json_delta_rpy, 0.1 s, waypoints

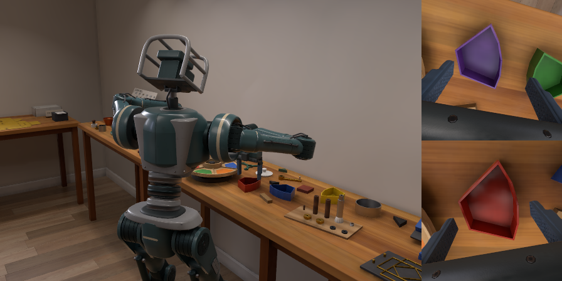R 390 -191 926, 0 -1 -100, -28 -96 1, 101. L 538 282 973, 0 0 -100, 49 87 0, 101. Base. Camera -1247 -729 1530, 88 40 -25, 41 -91 0

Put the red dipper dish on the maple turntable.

{"right": {"position": {"x": -2.2, "y": 2.4, "z": -10.8}, "rotation": {"roll": -0.1, "pitch": 0.1, "yaw": -0.5}}, "left": {"position": {"x": 0.0, "y": -0.2, "z": -0.3}, "rotation": {"roll": 0.3, "pitch": -0.1, "yaw": 0.0}}, "base": {"forward": -0.3, "left": -0.4, "turn_left": 0.0}}
